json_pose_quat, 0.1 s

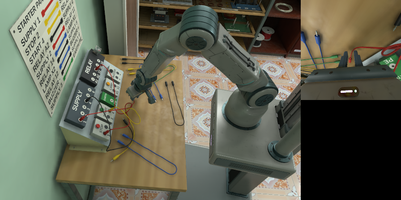R 541 -58 829, 27 -22 -94, 64 77 0, 19. Base. Camera 366 653 1692, 9 -63 -77, -98 -20 6
{"arm": {"position": [0.541, -0.058, 0.829], "rotation": [0.168, 0.332, 0.926, -0.061], "gripper": 0.019}, "base": [0.000, 0.000, 0.000]}

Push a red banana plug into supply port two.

{"arm": {"position": [0.540, -0.057, 0.839]}}
